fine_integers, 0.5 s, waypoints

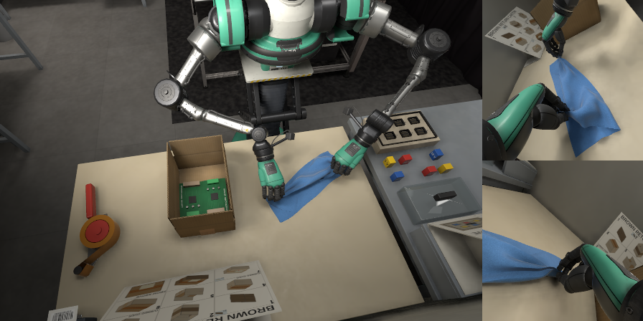R 530 -120 840, 27 3 -96, 95 13 28, 0, tips 17 45 122, 22 59 125, 5 58 125, -12 53 121, -27 56 109. L 467 122 851, 0 1 -100, -50 87 1, 0, tips 13 -42 124, 22 -53 126, 2 -50 125, -13 -47 122, -27 -49 110. Base. Camera 886 -307 1711, -50 9 -86, 17 99 0
53029,-11979,84041,19275,22154,3036,0,1698,4481,12169,2158,5950,12509,484,5802,12461,-1217,5280,12148,-2722,5556,10946,46689,12163,85097,-8084,30348,92,0,1305,-4233,12444,2205,-5268,12639,157,-4981,12522,-1261,-4678,12203,-2726,-4850,10962,0,0,0

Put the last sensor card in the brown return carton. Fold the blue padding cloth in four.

53021,-11987,84056,19274,22152,3039,0,2047,7489,10377,1981,3814,11572,452,4793,12019,-1218,5320,12149,-2728,5550,10947,47649,12655,83567,-8083,30310,80,0,2062,-8236,10142,1825,-2624,11327,524,-3798,11856,-1258,-4722,12198,-2731,-4844,10961,-4,12,-1
